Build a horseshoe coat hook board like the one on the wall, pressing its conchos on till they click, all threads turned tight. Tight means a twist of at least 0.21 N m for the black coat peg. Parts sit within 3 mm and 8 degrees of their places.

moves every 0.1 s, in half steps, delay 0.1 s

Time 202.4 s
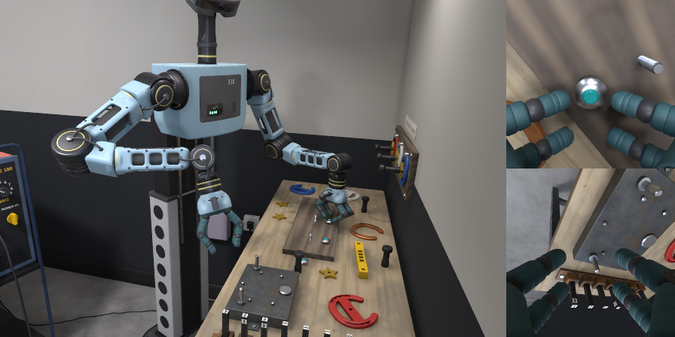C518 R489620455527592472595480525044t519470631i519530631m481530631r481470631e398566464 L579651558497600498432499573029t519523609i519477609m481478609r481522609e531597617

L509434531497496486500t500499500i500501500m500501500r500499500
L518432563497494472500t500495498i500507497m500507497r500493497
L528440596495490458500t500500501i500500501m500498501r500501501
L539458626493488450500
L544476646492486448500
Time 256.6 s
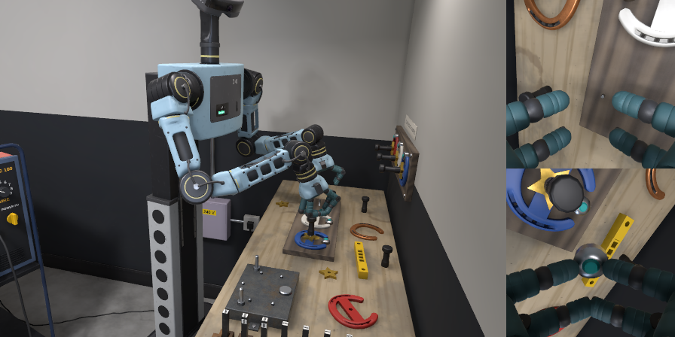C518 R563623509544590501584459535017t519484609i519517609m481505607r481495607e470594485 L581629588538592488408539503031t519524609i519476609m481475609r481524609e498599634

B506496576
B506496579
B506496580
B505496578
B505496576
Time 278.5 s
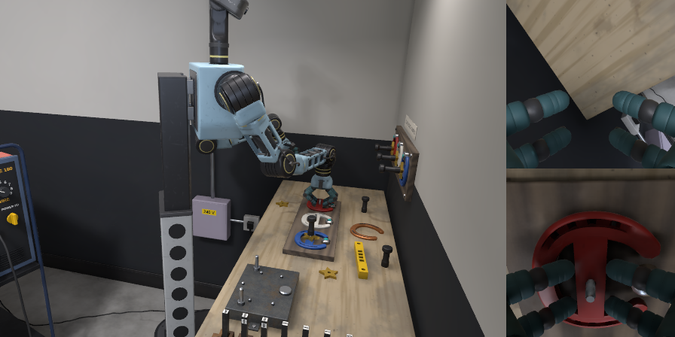C518 R573651594499600500597501474023t519480609i519519609m481519609r481480609e526590535 L546629657537592515427539443033t519525609i519476609m481475610r481524609e452599640

R502408472500500496500 L471500403493514504500i500499500
R505386439502500490500 L464500375489518505500
R510378403501500484500 L458506355488520508500
R511388367503500479500e492528394 L458520344488522513500
R515410343503500474500e485526373 L456536341487522518500
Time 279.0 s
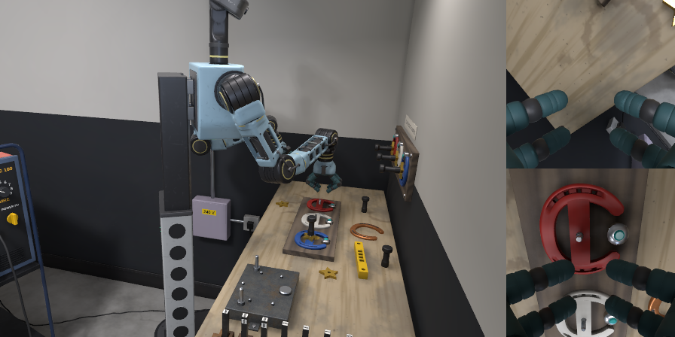C518 R575632584505600502597496474023t519480609i519519609m481520609r481480609e525593528 L540630636535594506420533449034t519526610i519475610m481475610r481525610e448600635

R516440328502500472500 L459556348488522522500
R516466324502500472500 L461566361488520522500
R517484321502500472500 L469562390491516518500
R516494324501500470500 L477546422493512513500
R516498331501500470500 L485528456
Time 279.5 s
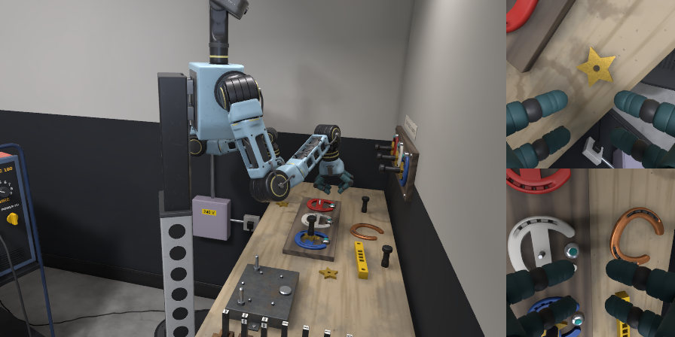C518 R579623551523597505594479473023t519480609i519519609m481520609r481480609e518597501 L532641609522597496411519459034t519526610i519475610m481475610r481525610e446600626

R516498344500500473500
R512496377500500478500
R510496412499500485500
R504498451499500489500 L498500501
hold
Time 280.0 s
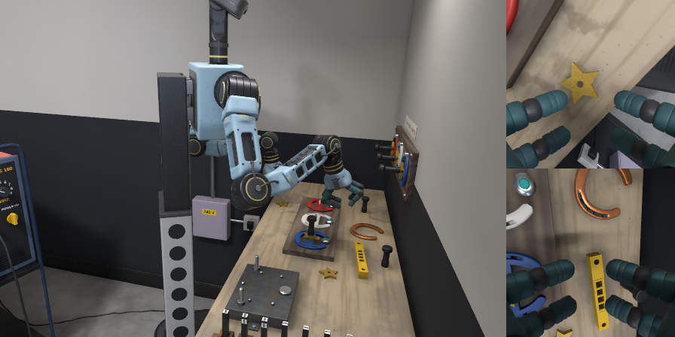C518 R582623525538592506590465473023t519480609i519519609m481520609r481480609e504593478 L531643605520598494410517460034t519526610i519475610m481475610r481525610e446600625

hold
hold
R497498499
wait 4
R497498504 L497498504
hold
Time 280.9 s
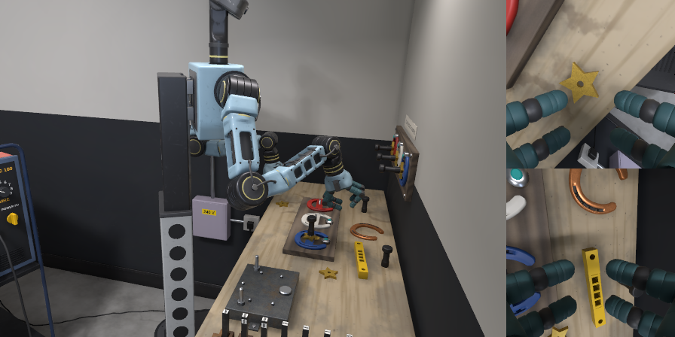C518 R582623523540592506589463473023t519480609i519519609m481520609r481480609e502592475 L531643605520598494410516460034t519526610i519475610m481475610r481525610e446600625

hold
L498500501
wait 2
R498500501 L506514499502500508500
L513532498505498518500
L522560495508498529500
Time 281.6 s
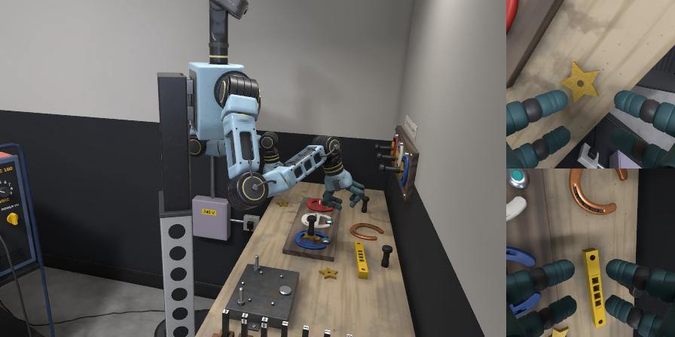C518 R582623523540592506589463473023t519480609i519519609m481520609r481480609e502592476 L531643605520598494410516460034t519526610i519475610m481475610r481525610e447600625

L528576493508496534500
L523568493507498528500
L513548495505498518500
L504526498
hold
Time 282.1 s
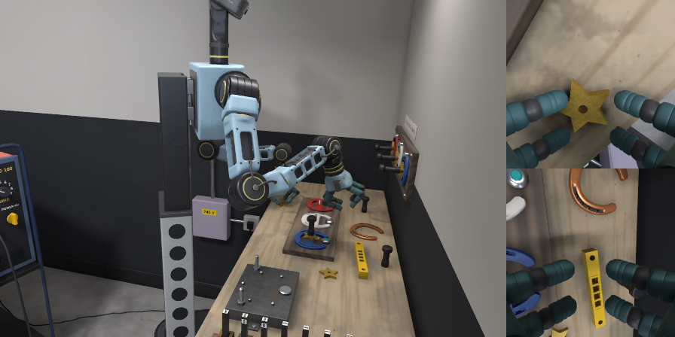C518 R583623523539592506589463473023t519480609i519519609m481520609r481480609e502592476 L536656604501600500409501459034t519526610i519475610m481475610r481525610e460602621

hold
Lt500496499i500504499m500504499r500496499
hold
Lt500496499i500505499m500503499r500496499
Lt500495500i500505500m500506500r500495500
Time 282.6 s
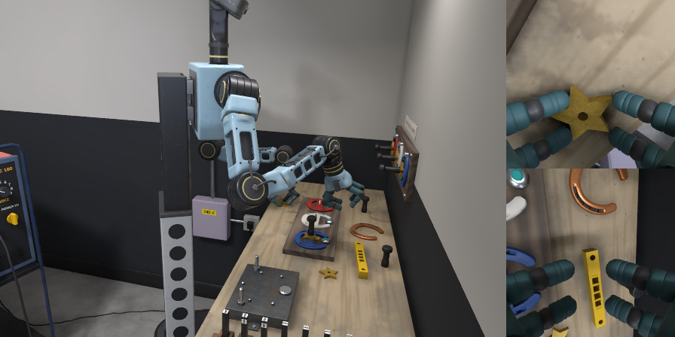C518 R582623523540592506589463473023t519480609i519519609m481520609r481480609e502592476 L535657604500600500409500459030t519523609i519477609m481477610r481523609e461602620

Lt500495500i500505500r500500501
Lt500500499i500501500m500501499r500499500
Lt500497498i500505498m500505497r500494497
Li500505497m500505497
Lt500496498i500506497m500506497r500493497
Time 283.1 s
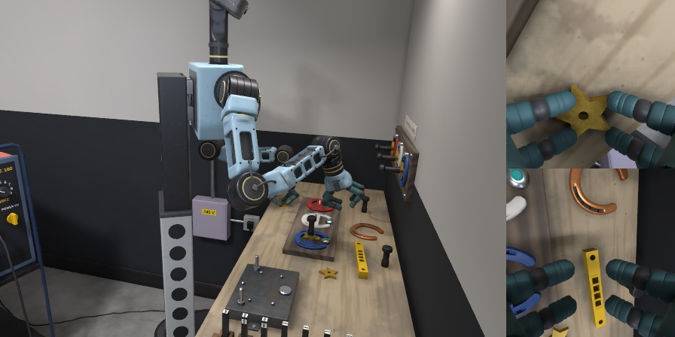C518 R582623523540592506589463473023t519480609i519519609m481520609r481480609e502592476 L536657604500600500409500459022t519520608i519481609m481481609r481520609e461602620

hold
Lt500495498i500507496m500507496r500493497
Lt500495497i500508495m500508495r500492496
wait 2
L498492501
L501478502500502500500
L513454498498508496500
L531432495498518492500
L565416487498534487500
L597412483499550485500
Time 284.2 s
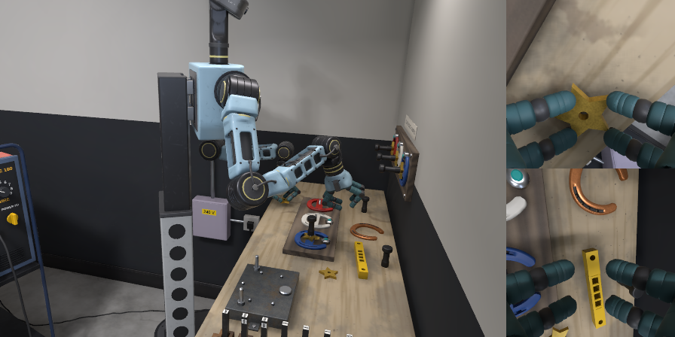C518 R582623523540592506589463473023t519480609i519519609m481520609r481480609e502592476 L539650603502600499407502464022t519519608i519481609m481481609r481519609e465602621

L627426476501566488500
L643448473504574494500
L640468472504572504500
L624484475505564511500
L590496484505548511500
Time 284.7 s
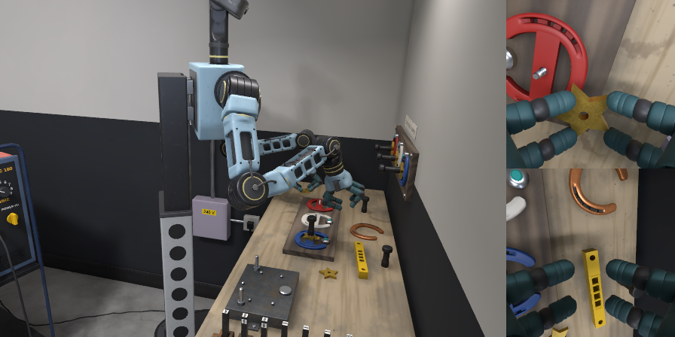C518 R583623524540592506589463473023t519480609i519519609m481520609r481480609e502592476 L561639599506600499400506503022t519519608i519481609m481481609r481519609e486598622

L557504489504530507500
L527508495502516504500
L511510499
hold
hold
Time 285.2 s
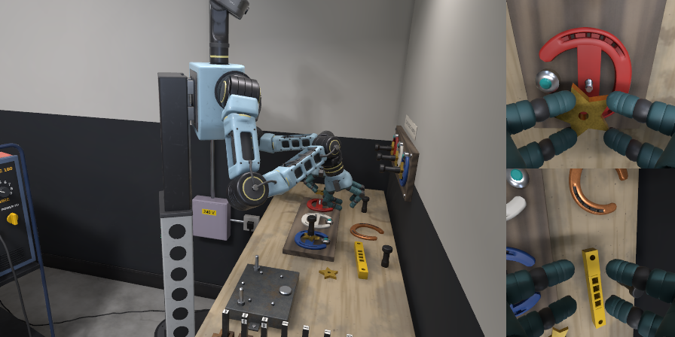C518 R582623523540592506589463473023t519480609i519519609m481520609r481480609e502592476 L574640596500600501403499525022t519519608i519481609m481481609r481519609e501591621

L498502501
hold
hold
hold
L488510495497498499500
L483522488
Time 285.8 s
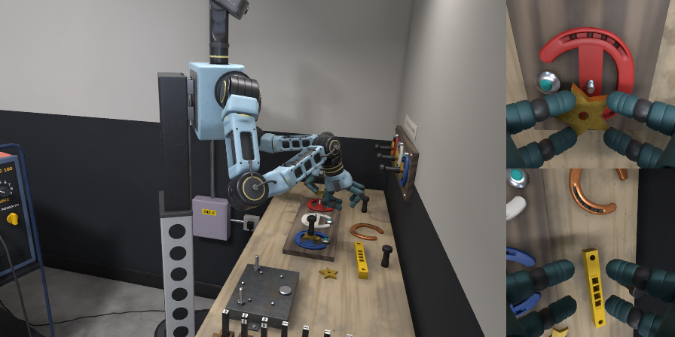C518 R582623523540592506589463473023t519480609i519519609m481520609r481480609e502592476 L574640596500600501403500525022t519519608i519481609m481481609r481519609e502591621

L483528488498498501500
L487526493
L492522497
L497516499
L497510499
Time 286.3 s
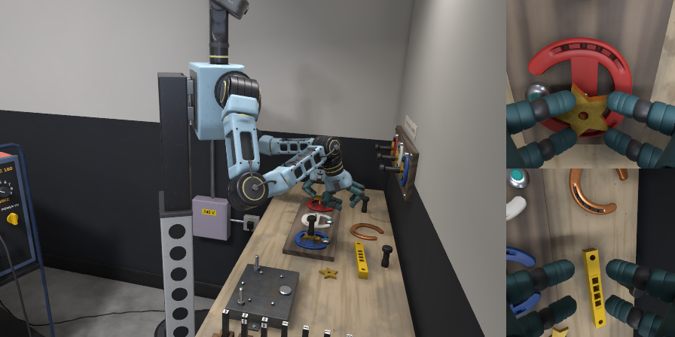C518 R582623523540592506589463473023t519480609i519519609m481520609r481480609e502592476 L572645594499600500403499524022t519519608i519481609m481481609r481519609e500592620

hold
hold
hold
L498506501
L498514501
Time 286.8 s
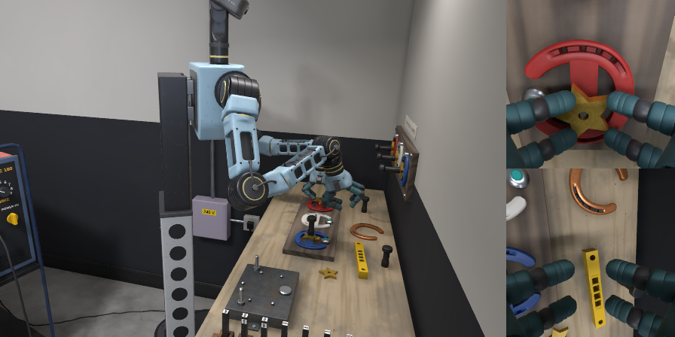C518 R582623523540592506589463473023t519480609i519519609m481520609r481480609e502592476 L572646594499600500403499524022t519519608i519481609m481481609r481519609e500592620

L498520501
L496520502i500507497m500507497r500494498
L496514502t500498499i500502499m500502499r500498499
Lt500501500i500499500m500499500r500501500
Lt500504500i500497500m500497500r500504500
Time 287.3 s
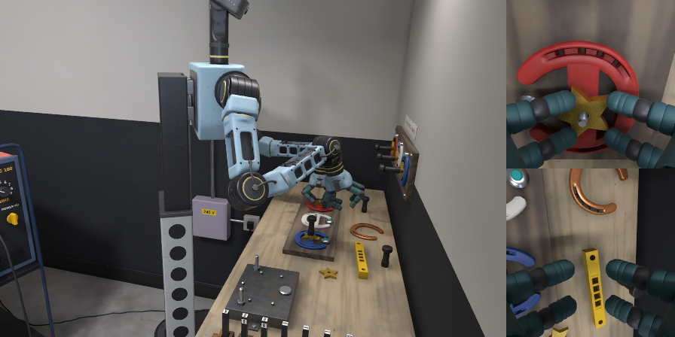C518 R582623523540592506589463473023t519480609i519519609m481520609r481480609e502592476 L572650594499600500403499524022t519519609i519481609m481481609r481519609e500592620

Li500496500m500496500
Li500496500m500496500r500504500
hold
Lt500501500
Lr500501500
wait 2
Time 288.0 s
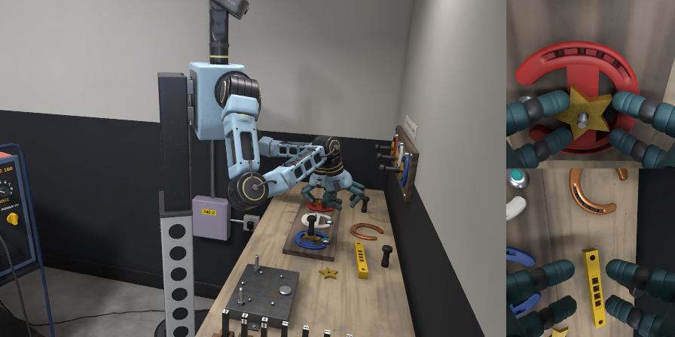C518 R582623523540592506589463473023t519480609i519519609m481520609r481480609e502592476 L572650594499600500403499524031t519524609i519476609m481476609r481524609e500592620

R491498487498500501500t500494501i500506501m500505500r500495500 L498488501t500500501
R481498467496502502500 L497472504
R465504430492504506500 L493446513501500497500
R450514396489504510500 L487422527502500495500r500500501
R437538366487506513500 L475408557504500489500
R432562351485506519500 L459406588506500486500
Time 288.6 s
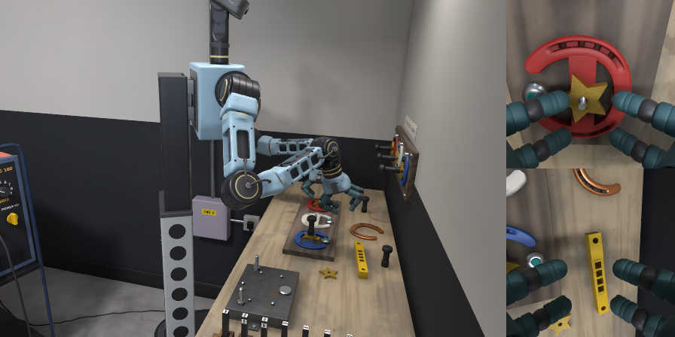C518 R577624512536593502590466473034t519475610i519525610m481525609r481475609e493587468 L571642597501600500403501524031t519524610i519476609m481476609r481524609e497593623

R430582347484506522500 L447422621509500482500
R433592354486506525500 L437446642512500478500
R445580382488504522500 L432470653512500476500
R459562413491504518500 L430486659513500473500
R474538448 L430494659513500473500
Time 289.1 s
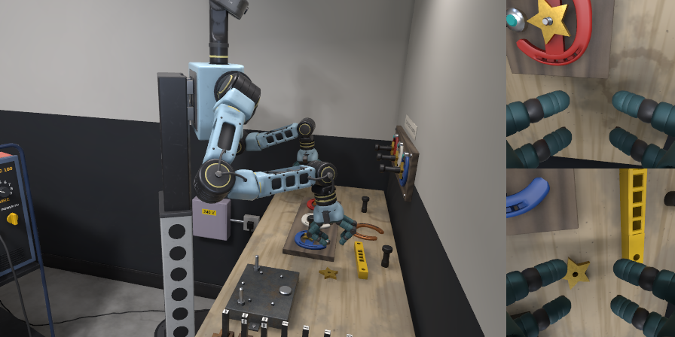C518 R566638486524597494593475472034t519475610i519525610m481525609r481475609e481581463 L562630618514599505404512525031t519524610i519476609m481476609r481524610e484598636

L430496659513500473500
L434498650512500476500
L439498636513500478500
L451498607511500481500
L464496576509500487500
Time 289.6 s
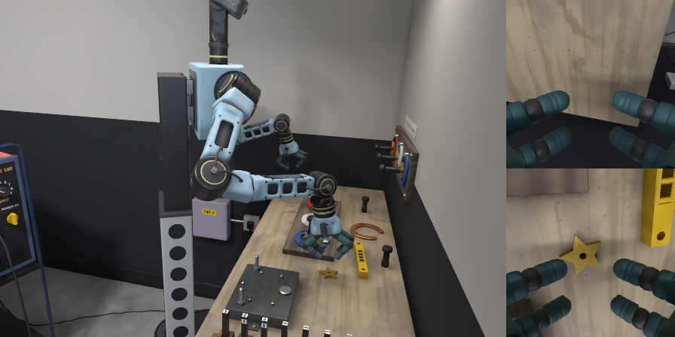C518 R562643480519598491594479472034t519475610i519525610m481525609r481475609e480579462 L550629648531594512407527526031t519524610i519476609m481476609r481524610e459596652

L480498544
hold
hold
hold
hold
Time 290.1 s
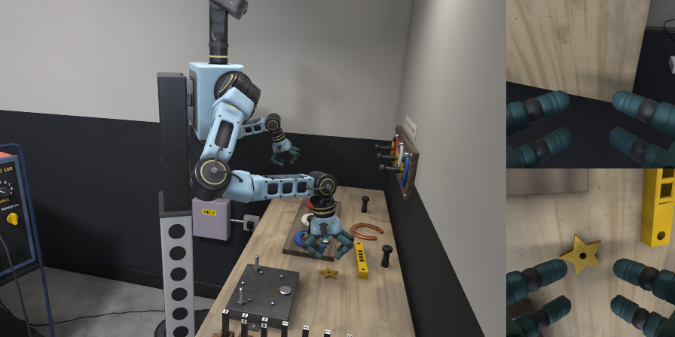C518 R563643480519598491594479472034t519475610i519525610m481525609r481475609e480580462 L546629658537592515409532527031t519524610i519476609m481476609r481524610e451593656

hold
R502514499504500507500 L498498501
R505534497508502516500
R509560496513502527500
R511576495516502532500
R509566496513502527500
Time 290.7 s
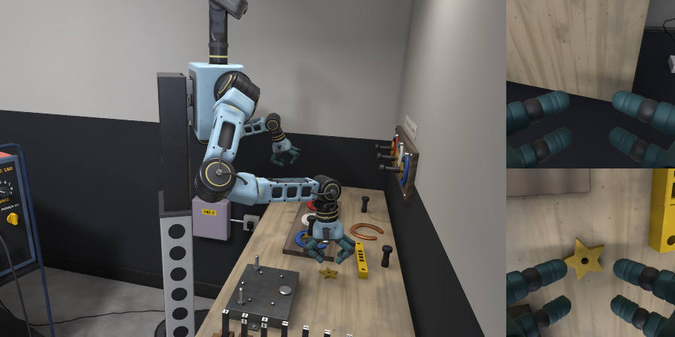C518 R563648479512599494595487471034t519475610i519525610m481525609r481475609e484581462 L545629658537592515409532527031t519524610i519476609m481476609r481524610e451593657

R505546497
R500524500
hold
hold
Rt500504500i500495500m500495500r500505500
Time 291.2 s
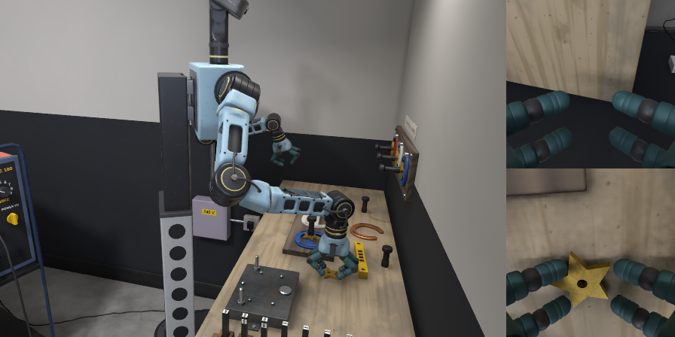C518 R564657479500600500595500469034t519475610i519525610m481525609r481475609e491584464 L546629658536592515409532527031t519524610i519476609m481476609r481524610e451593657

hold
Rt500504500r500505500
Rt500506500i500495500m500495500r500501500
Rt500502499i500498499m500498499r500502499
Rt500502498i500496497m500496497r500505497
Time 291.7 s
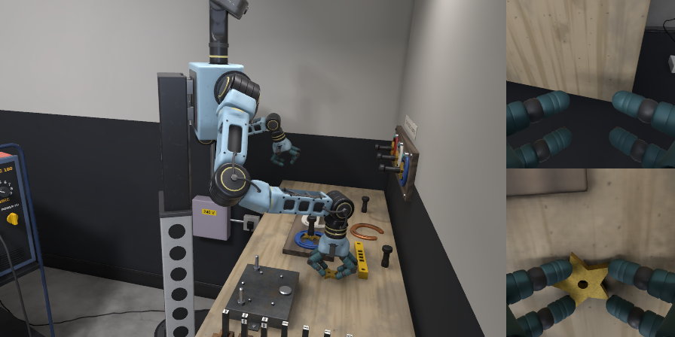C518 R564657479501600500595500469023t519480610i519520610m481520610r481479609e491584464 L546629658536592515409532527031t519524610i519476609m481476609r481524610e451593656

hold
Rt500504498i500494497m500495498r500506498
Rm500494498
Ri500493497m500493497r500507497
Rt500505497i500492496r500508496
Rm500492496
Rt500506497i500491495m500491495r500509495
hold
R499492498
R499478498
R497454499
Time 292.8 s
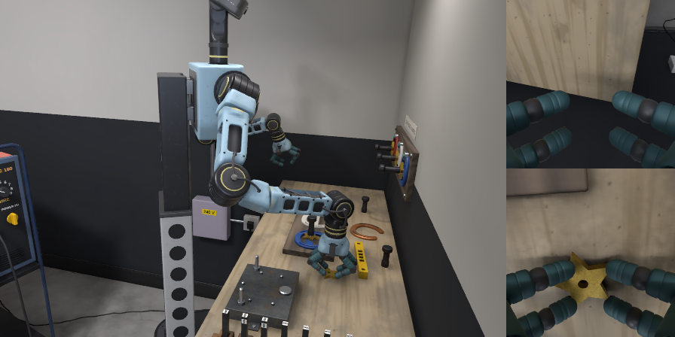C518 R564657479500600500595500469022t519481609i519519609m481519609r481480609e491584464 L546629658536592515409532527031t519524610i519476609m481476609r481524610e451593656

R497430504
R498404514500498496500
R497388530501492488500
R497378560500484473500e469476482
R495378592501476462500
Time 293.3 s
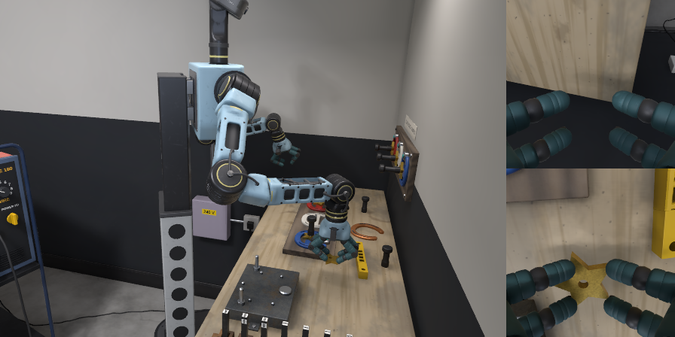C518 R564643481503600500595497470022t519481609i519519609m481519609r481480609e489581461 L546629658536592515409532527031t519524610i519476609m481476609r481524610e451593656

R493392624499468453500
R494412648496462453500
R496442661495460460500
R499466666493458472500
R501486667490458489500
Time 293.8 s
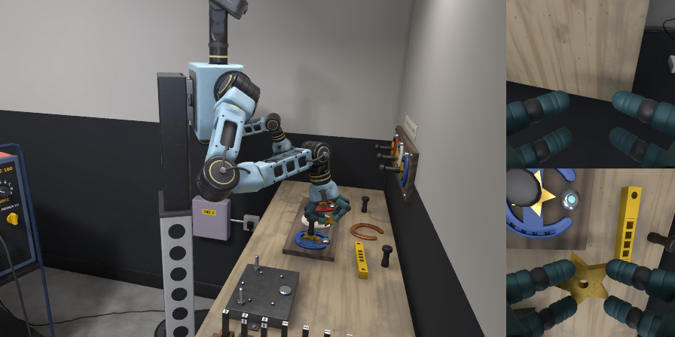C518 R564624504530595501595470491022t519481609i519519609m481519609r481480609e485579460 L545629658536592515409532527031t519524610i519476609m481476609r481524610e451593657

R503500666489458505500
R505520665488458524500
R504540664488458538500
R505558652489460546500
R506568631492464547500
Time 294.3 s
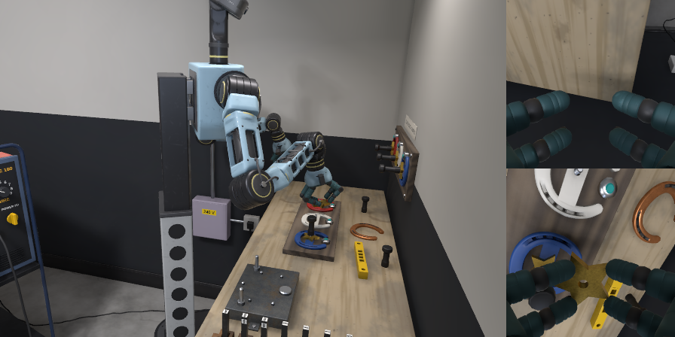C518 R565627539521598502595479522022t519481609i519519609m481519609r481480609e512593481 L546629658536592516409531527031t519524610i519476609m481476609r481524610e451593656

R504568597494472537500
R500560563497482526500
R498546532500490513500
R498530514
R497516504
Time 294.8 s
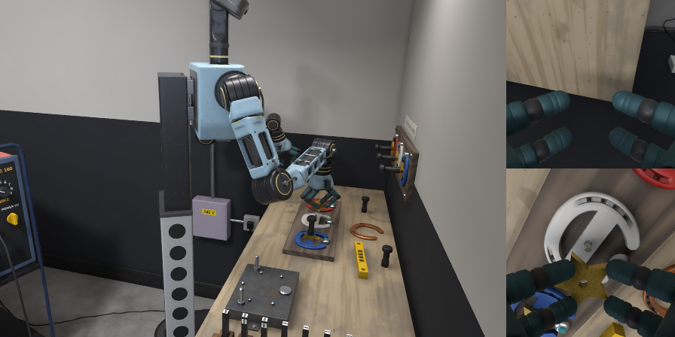C518 R566638554501600499593500536022t519481609i519519609m481519609r481480609e520595494 L546629658536592515409532527031t519524610i519476609m481476609r481524610e451593656

hold
hold
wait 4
R499498498
R501498497
hold
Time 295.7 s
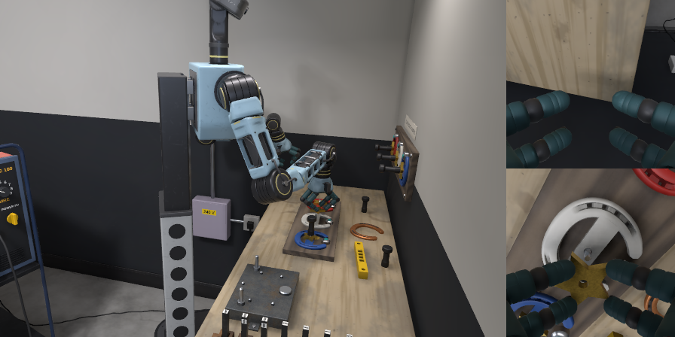C518 R565641555500600500593500536022t519481609i519519609m481519609r481480609e519596495 L546629658536592515409532527031t519524610i519476609m481476609r481524610e451593657

hold
hold
hold
R496510509499498498500
R494522519498496496500
R495528521
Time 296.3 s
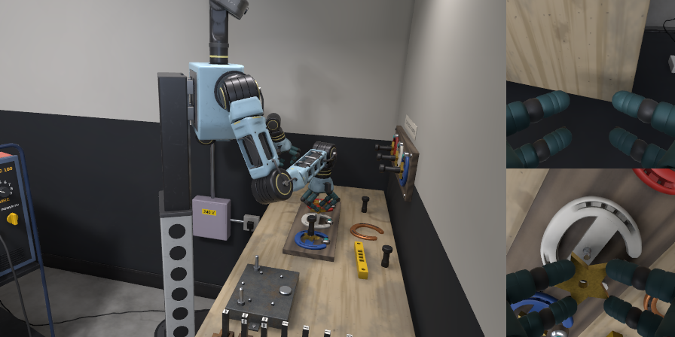C518 R566641555500600500593500537022t519481609i519519609m481519609r481480609e520596495 L546629658536592515409532527031t519524610i519476609m481476609r481524610e451593657

R496526513
R498520505
R497516499
R497510499
hold
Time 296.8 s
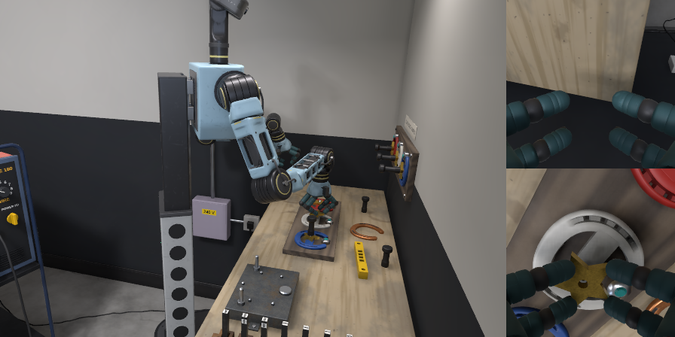C518 R565646558501600499592499538022t519481609i519519609m481519609r481480609e519596497 L546629658536592515409532527031t519524610i519476609m481476609r481524610e451593657

hold
hold
hold
R499506498
R499514498
R499520498
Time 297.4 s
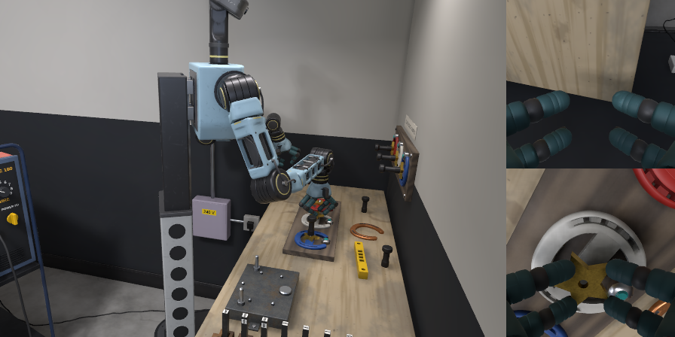C518 R565647558501600499592499538022t519481609i519519609m481519609r481480609e519596497 L546629658536592515409532527031t519524610i519476609m481476609r481524610e451593657

R497522499t500504498i500493496m500493496r500507497
Rt500501499i500497499m500498499r500502499
Rt500499500i500501500m500501500r500499500
R499502498t500497500i500504500m500504500r500497500
Rt500495500i500505500m500505500r500496500
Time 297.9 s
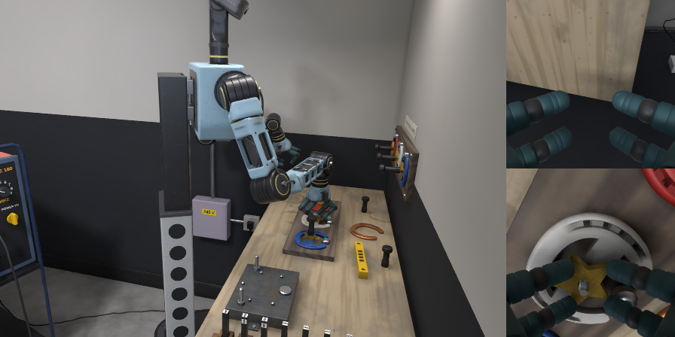C518 R565650558501600499592499538023t519480609i519520609m481519609r481480609e518597497 L546629658536592515409532527031t519524610i519476609m481476609r481524610e451593657

Rt500496500
hold
hold
Rr500499500
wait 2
Lt500502502i500498503m500498503r500502502
Lt500511512i500489513m500489513r500511512
Lt500524520i500474521m500474521r500526520
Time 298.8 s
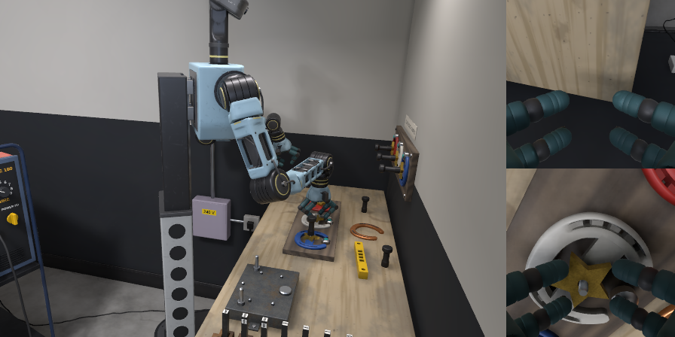C518 R565650558501600499592499538032t519476609i519524609m481524609r481476609e518597497 L546629658536592515409532527034t519525611i519475610m481475610r481525611e451593657

Lt500535518i500466519m500466519r500533519
Lt500530510i500469511m500470511r500530511
Lt500517502i500480503m500480503r500520503
Lt500507500i500490500
hold
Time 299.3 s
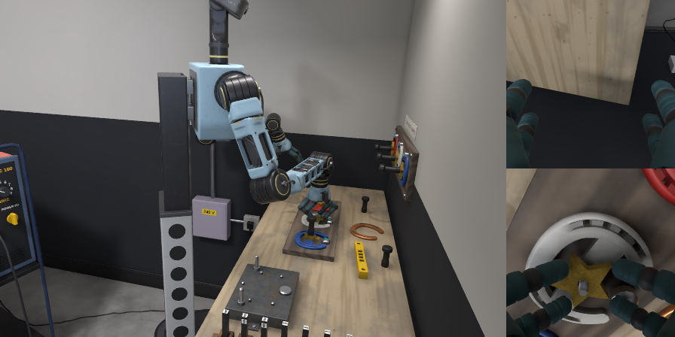C518 R565650558501600499592499538032t519476609i519524609m481524609r481476609e518597497 L546629658536592515409532527111t519565631i519435631m481435631r481565631e451593657

hold
R497486499
R497470499
R497442499504500496500
R497418499508500489500
R496404497514500479500
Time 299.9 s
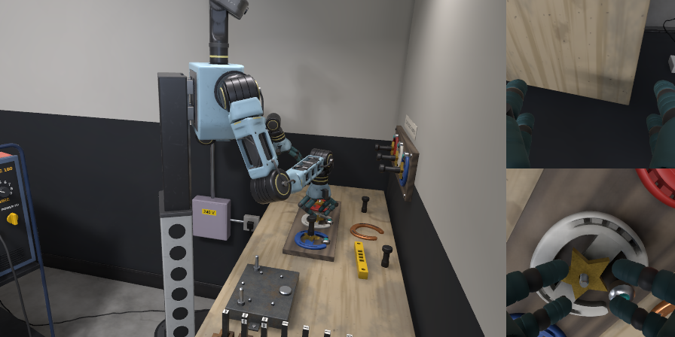C518 R565646558502600500592498538032t519476609i519524609m481524609r481476609e519596497 L546629658536592515409532527111t519566632i519434631m481434631r481566631e451593657

R496404496520500470500
R495426494526500462500
R493452495529500461500
R494474496526498467500
R495486498519498475500
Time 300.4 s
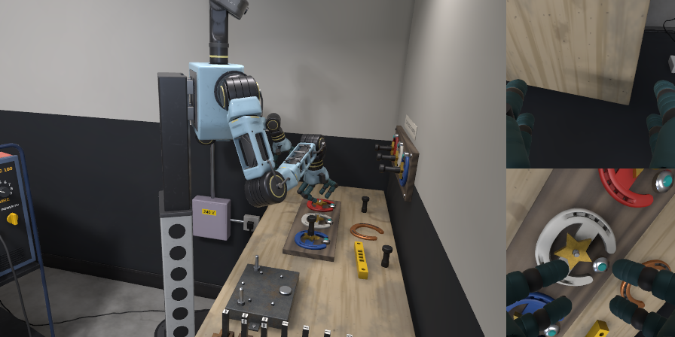C518 R565631558522597513590475536032t519476609i519524609m481524609r481476609e514595487 L546629658536592515409532527111t519566632i519434631m481434631r481566631e451593657

R497494499
R498498501505500493500
R500500500503500496500
R497500499
hold
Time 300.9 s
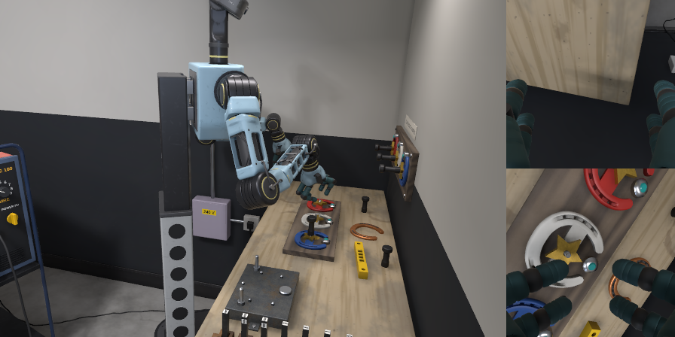C518 R565629558532592521586462534032t519476609i519524609m481524609r481476609e509594482 L546629658536592515409532527111t519566632i519434631m481434631r481566631e451593657

hold
Rt500500501i500500501m500501501r500500501
Rt500495507i500505507m500505507r500495507
Rt500483518i500518518m500518518r500482518
Rt500469521i500532521m500532521r500468521
